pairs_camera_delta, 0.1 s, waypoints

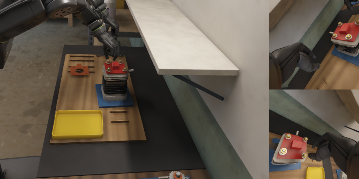R -106 -142 1139, -10 84 54, 96 22 -17, 10, tips 13 23 105, 13 55 105, 5 36 63, -8 34 56, -18 33 50. L -119 -264 1324, -10 84 54, -97 -19 13, 10, tips 13 -23 104, 13 -55 105, 5 -37 63, -8 -34 56, -18 -33 50. Base. Camera 751, 10 -84 -54

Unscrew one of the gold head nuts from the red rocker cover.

R: position x=-1 y=-1 z=+2 rotation rx=-0.2 ry=+0.0 rz=+0.0 grip=-1 thumb thumb_x=+0 thumb_y=+0 thumb_z=+0 index index_x=+0 index_y=+0 index_z=+0 middle middle_x=+0 middle_y=+1 middle_z=+0 ring ring_x=+1 ring_y=+0 ring_z=+0 little little_x=+1 little_y=+0 little_z=-1 | L: position x=-1 y=-1 z=+2 rotation rx=-0.1 ry=+0.0 rz=+0.0 grip=-1 thumb thumb_x=+0 thumb_y=+0 thumb_z=+0 index index_x=+0 index_y=-1 index_z=+0 middle middle_x=+1 middle_y=+0 middle_z=-1 ring ring_x=+0 ring_y=+0 ring_z=+0 little little_x=+1 little_y=+1 little_z=+0 | base forward=+0 left=+1 turn_left=+0.0
